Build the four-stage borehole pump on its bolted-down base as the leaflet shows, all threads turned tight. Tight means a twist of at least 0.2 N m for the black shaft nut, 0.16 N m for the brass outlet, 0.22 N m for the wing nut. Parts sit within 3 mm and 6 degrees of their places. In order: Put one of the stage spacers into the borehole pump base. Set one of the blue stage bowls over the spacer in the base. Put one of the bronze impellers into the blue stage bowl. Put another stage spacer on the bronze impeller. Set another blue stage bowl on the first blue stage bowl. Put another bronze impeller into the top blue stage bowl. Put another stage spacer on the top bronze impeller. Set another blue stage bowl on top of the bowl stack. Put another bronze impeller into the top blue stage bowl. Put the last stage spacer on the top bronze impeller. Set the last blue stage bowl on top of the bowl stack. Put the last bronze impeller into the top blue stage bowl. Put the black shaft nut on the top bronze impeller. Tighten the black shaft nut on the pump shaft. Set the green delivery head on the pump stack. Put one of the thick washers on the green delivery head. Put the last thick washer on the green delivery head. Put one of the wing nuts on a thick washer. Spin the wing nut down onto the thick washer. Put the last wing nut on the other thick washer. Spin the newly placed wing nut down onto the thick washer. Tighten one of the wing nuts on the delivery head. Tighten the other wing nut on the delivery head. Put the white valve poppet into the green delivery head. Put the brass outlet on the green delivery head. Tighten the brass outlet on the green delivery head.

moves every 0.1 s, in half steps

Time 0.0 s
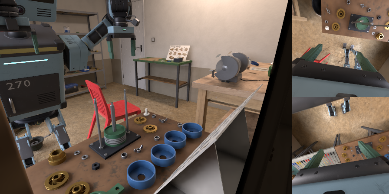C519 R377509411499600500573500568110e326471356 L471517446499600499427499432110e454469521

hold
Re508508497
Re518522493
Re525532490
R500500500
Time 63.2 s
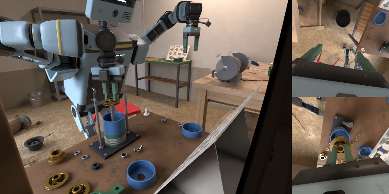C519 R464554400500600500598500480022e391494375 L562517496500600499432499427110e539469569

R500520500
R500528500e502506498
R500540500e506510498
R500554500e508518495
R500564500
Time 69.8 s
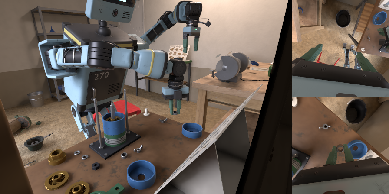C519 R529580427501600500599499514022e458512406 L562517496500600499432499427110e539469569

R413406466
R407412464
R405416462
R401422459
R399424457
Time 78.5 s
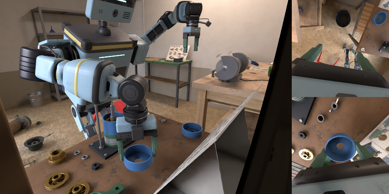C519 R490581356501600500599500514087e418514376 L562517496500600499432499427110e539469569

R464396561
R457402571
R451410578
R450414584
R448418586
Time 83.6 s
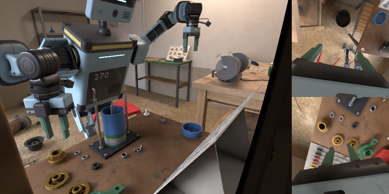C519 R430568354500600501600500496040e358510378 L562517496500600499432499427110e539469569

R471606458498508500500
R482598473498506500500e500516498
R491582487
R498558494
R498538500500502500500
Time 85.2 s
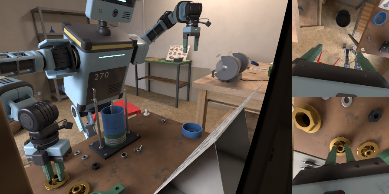C519 R426599350500600500600500491023e359518377 L562517496500600499432499427110e539469569

hold
R500498500
R500482500
R500458500
R502422504500502500500
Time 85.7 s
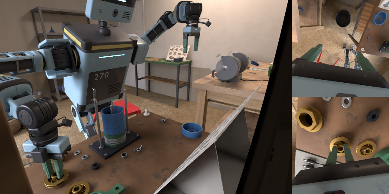C519 R426595350500600500600500491022e358517378 L562517496500600499432499427110e539469569

R505394508500504500500
R511378513500504500500e490470505
R517374521500504500500e500468502
R526374534500504500500e512466499
R533384546500504502500e524466494
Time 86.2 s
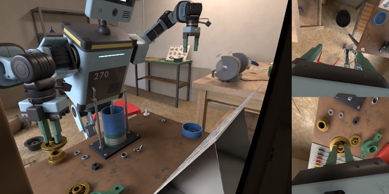C519 R429564355501600500599499488022e356510379 L562517496500600499432499427110e539468569

R544392559500504500500e536460492
R553404573500506500500e543456491
R564422584500506500500e553452490
R571444593502504500500e564452492
R575462599502504500500e570448495
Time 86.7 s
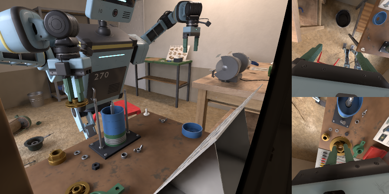C519 R442542372500600499599500484022e369498377 L562517496500600499432499427110e539469569

R575478601502504500500
R569496593500504500500
R560516582502504500500
R546536561e556490500
R531548540
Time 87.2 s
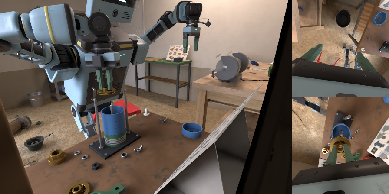C519 R461542397499600500598501480022e388490376 L562517496500600499432499427110e539469569

R515546521
R507534508
R502518500
R500506500
hold
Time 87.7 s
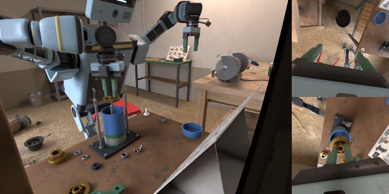C519 R464550400500600500598500480022e391493375 L562517496500600499432499427110e539469569

hold
R500508500498502498500
R500518500
R500522500
R500522498
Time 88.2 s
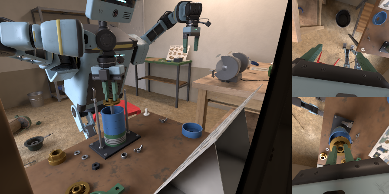C519 R464553400501600499598499479022e391494375 L562517496500600499432499427110e539469569

R500522500
R500524500
R500532500e504508498
R500544500e504514496
R500542500e504514496
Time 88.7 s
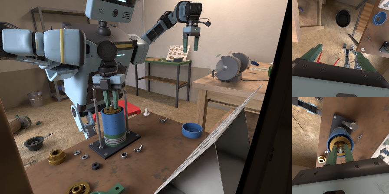C519 R464563400501600499598499479022e392497374 L562517496500600499432499427110e539469569

R500532500
R500520500
R500514500
hold
R500502500
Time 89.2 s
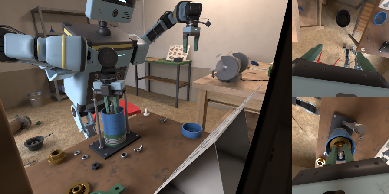C519 R464567400501600499598499479022e393499374 L562517496500600499432499427110e539469569

hold
hold
R500502500500500500512
hold
hold
hold
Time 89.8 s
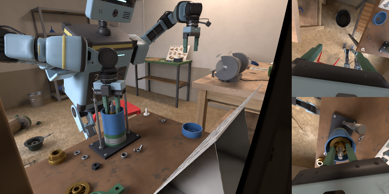C519 R464567400501600499598499479034e393499373 L562517496500600499432499427110e539469569

R500490500
R500474500
R502452496500500500506
R505436488
R512440473
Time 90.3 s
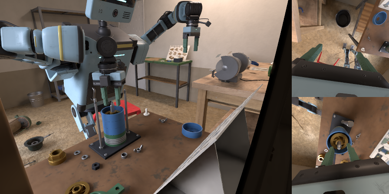C519 R464556398501600499598499479040e392496374 L562517496500600499432499427110e539469569

R519462459e500484504
R526492444502500500500e512498501
R535520429506500500500e516518495
R535550431516500497500e517536491
R532578442530500494500e515556487
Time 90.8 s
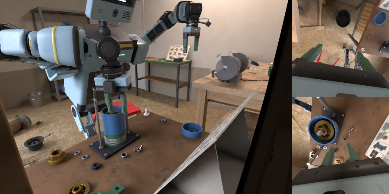C519 R472560382502600509598500479040e395498374 L562517496500600499432499427110e539469569

R525598458539500491500e513570487
R520612475547500489500e513580489
R513608489545500489500
R508594497536500492500
R504572502524500494500
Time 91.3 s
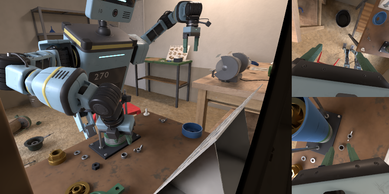C519 R476585378509590543598500479040e399518372 L562517496500600499432499427110e539469569

R502548502514500497500
R500526502
R500510500
hold
R500500500
hold
R498506500
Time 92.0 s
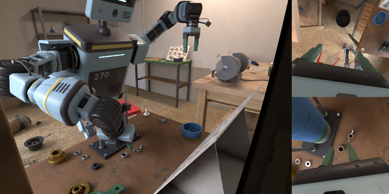C519 R476592378510587548598500479040e400523372 L562517496500600499432499427110e539469569

R498518502
R498528502
R498530502
R498528500
R500524500
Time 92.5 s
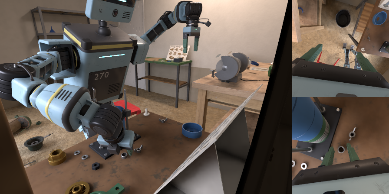C519 R476598378510587548598500479040e400526372 L562517496500600499432499427110e539469569

R502516500502500500472
hold
R500500500
hold
hold
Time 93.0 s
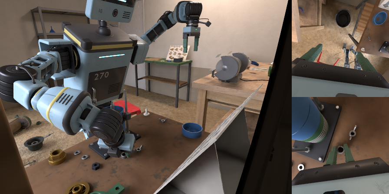C519 R476600378510586549598500479022e401527372 L562517496500600499432499427110e539469569

R500500500
R500492500
R500476500500498500500
R498448500500492500500e498470496
R496418502500484500500e500458496
R494396506500474500500e500450500
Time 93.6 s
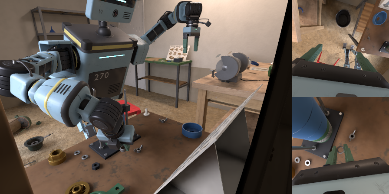C519 R476590378508587550599500485022e400522372 L562517496499600499432499427110e539469569

R493382511500464500500
R487386519500460502500
R482394529500458502500
R475404542500460502500
R468412558500460502500e498458504
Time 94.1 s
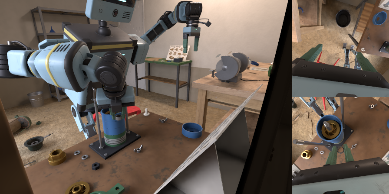C519 R472561385490587549598500520022e402510372 L562517496500600499432499427110e539469569

R466426564500464500500e494458504
R468442562502470500500
R472462552502478502500
R479488542502486502500
R486508529500492500500
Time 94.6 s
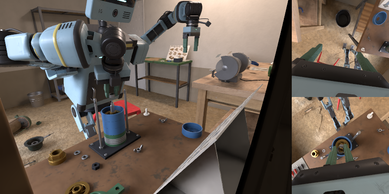C519 R464547399478587545590500544022e399503373 L562517496500600499432499427110e539469569

R493520515500494500500
R498520504
hold
hold
hold
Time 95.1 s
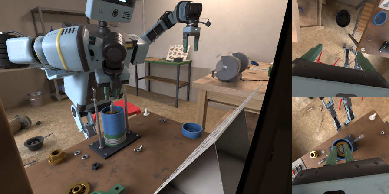C519 R463551401477587544589500547022e399504373 L562517496500600499432499427110e539469569

R500508500
R500518500
R498522500
R500520500
R500520500
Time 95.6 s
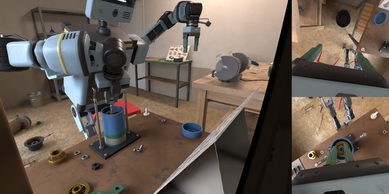C519 R463555401477587544589500546022e399506373 L562517496500600499432499427110e539469569

R500520500
R500524500
R500526500
R500526500e502502500
R500522500e502502500
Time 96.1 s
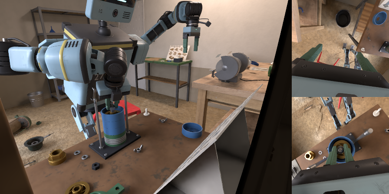C519 R463562401477587544589500546022e399509372 L562517496500600499432499427110e539469569

R500514500
R500512500
hold
hold
hold
R500500500500498500511
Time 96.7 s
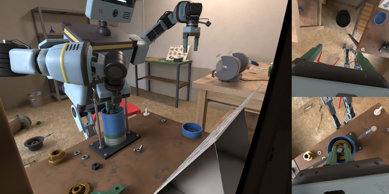C519 R463564401477587544589500546022e399510372 L562517496500600499432499427110e539469569

hold
hold
hold
R500492500
R500476500
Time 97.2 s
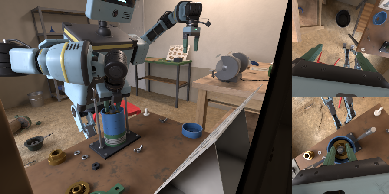C519 R463563401477587544588500547033e399509372 L562517496500600499432499427110e539469569

R502454500500502500500
R504438502500504500500
R516440505500508500500
R537458507500514500500e522476506
R565480514500524500500e541484509
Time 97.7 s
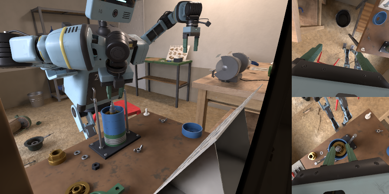C519 R468550403481587546592500539033e401504373 L562517496500600499432499427110e539469569

R596500519500536500500e559496512
R614518522502546500540e567502515
R624530524502556500540
R626538523500564498540
R626544521500568498540
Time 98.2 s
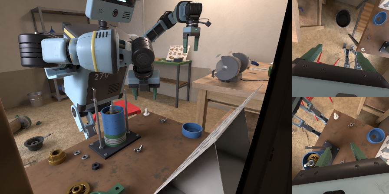C519 R500556409504587550600501491072e419505378 L562517496500600499432499427110e539469569

R624544520500568498539
R620546518500568498500e560506528
R620550518500568496500
R621550516500568496500
R615560516500564498500
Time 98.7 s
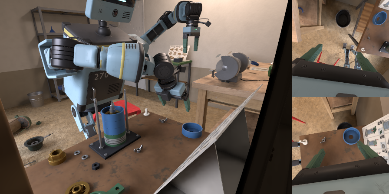C519 R532569413532587538576501435104e437508386 L562517496500600499432499427110e539469569

R607566515500558498500
R589570512500548498500
R563572508498536498500
R536562502498524498500
R518544499500516498500
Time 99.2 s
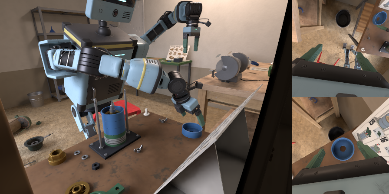C519 R550586416543587525549501413104e452516398 L562517496500600499432499427110e539469569

R506526498500508498500
hold
R500504500
hold
hold
R498514498
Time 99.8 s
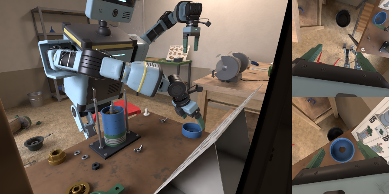C519 R550589416544586524547500412104e453518399 L562517496500600499432499427110e539469569

R498526496
R500532496
R500530500
R500526502
R500522500498500500474
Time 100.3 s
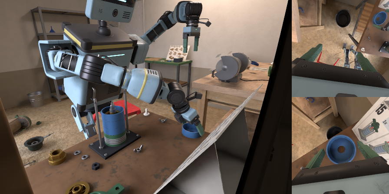C519 R550597415544587524547500412102e453523400 L562517496500600499432499427110e539469569

R500512500
hold
hold
R500498500
R500482500
R496460498e493466490
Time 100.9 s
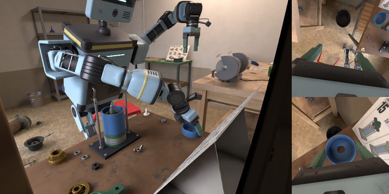C519 R550596415544587523547500412089e453523400 L562517496500600499432499427110e539469569

R478428496e476436474
R453406493e453418457
R431396487e432410449
R413400484e416414448
R403406483e404420452 Le500498498
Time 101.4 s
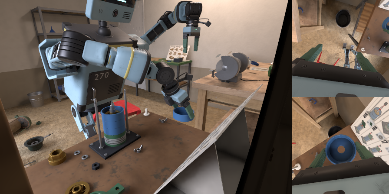C519 R536573413545587523547499412089e439502389 L562517496499600499432499427110e539469569

R397414483502500502500e399430459
R393422483e391444463
R390422482e388452470
R388424480e382460476
R386428480e378472482
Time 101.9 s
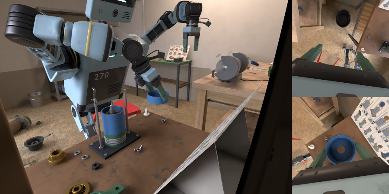C519 R508551408545587523547499412089e410487380 L562517496500600499432499427110e539469569

R384432482
R384434482e375512487
R388440482e381532488
R392456481e391542493
R409484484e410544498
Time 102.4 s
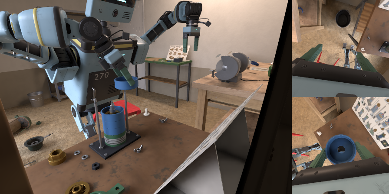C519 R478535403545587523547499412089e378490377 L562517496500600499432499427110e539469569

R427512487502498502500e428550499
R449540489e452554497
R467558492e466544498
R484554495
R494536498
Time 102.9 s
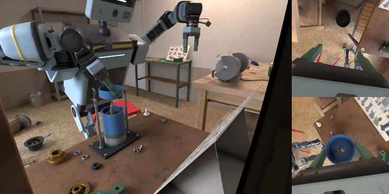C519 R465545401544587524548500412089e365502377 L562517496500600499432499427110e539469569

R498520500
hold
hold
hold
R500508500498500498500
R502522500
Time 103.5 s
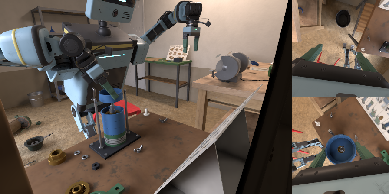C519 R465548401544587523548499412089e365503377 L562517496500600499432499427110e539469569

R500538500500500498500
R500546498
R500540498
R500528500
R500518500
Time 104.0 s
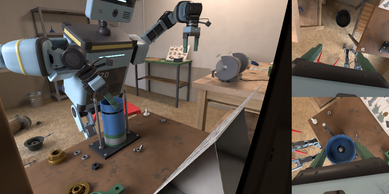C519 R465558401545586523548499412089e365507376 L562517496500600499432499427110e539469569

R500512500
hold
hold
R500502500500500500510
R500502500500500500505
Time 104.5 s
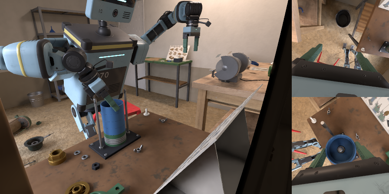C519 R465560401545586523548499412089e365507376 L562517496500600499432499427110e539469569

hold
hold
R500496500
R500482500
R500466500e498480504
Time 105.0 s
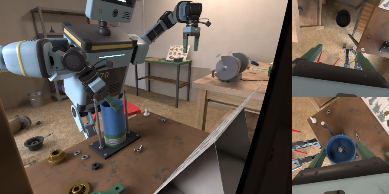C519 R465559401545586523548499412094e365507376 L562517496500600499432499427110e539469569

R498444496498502502500e498476504
R497426492496504506460e504472504
R495424480497506508460e504472504
R492434466497506508460e502478504
R488454449497506508470e500484504
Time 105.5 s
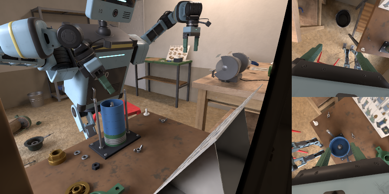C519 R464541396541589519544499410055e365500377 L562517496500600499432499427110e539469569

R483482435495506510500e500494502
R478508417493508515500e496502500
R475532403493510517500e502506498
R473554396493512519500e506510496
R473566396491514521500
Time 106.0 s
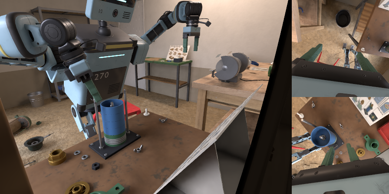C519 R458543377532594513538500408040e365501377 L562517496500600499432499427110e539469569

R473576400492514523500
R473582404492514523500
R476586409491514521500
R476592413491514521500
R479598425493512519500e541514489
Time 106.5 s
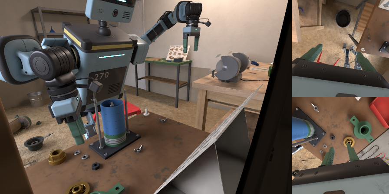C519 R451564351514599504526500404040e372505374 L562517496500600499432499427110e539469569

R482602437495510516500
R487594457495508512500
R492582474497506510500
R497560486496504506500
R500536496498502502500
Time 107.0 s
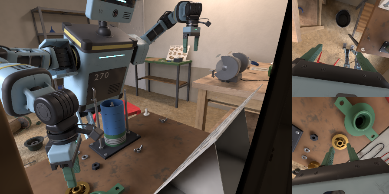C519 R447589338501600500518500402040e382511372 L562517496500600499432499427110e539469569

R500516500
hold
hold
R500512502
R498522504
